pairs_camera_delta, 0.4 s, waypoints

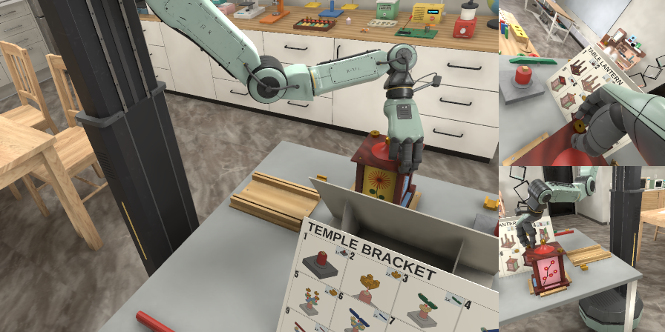R 411 -13 990, 11 79 60, -12 61 -78, 31, tips 19 31 148, 31 82 150, 9 81 150, -13 48 80. Base. Camera 824, -11 -79 -60

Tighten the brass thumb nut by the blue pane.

position x=-4 y=-21 z=-16 rotation rx=-2.1 ry=-10.3 rz=-7.7 grip=+10 thumb thumb_x=+1 thumb_y=-6 thumb_z=+0 index index_x=+0 index_y=+6 index_z=+0 middle middle_x=+0 middle_y=+6 middle_z=+0 ring ring_x=+0 ring_y=+1 ring_z=+0 | base forward=+0 left=+0 turn_left=+0.0
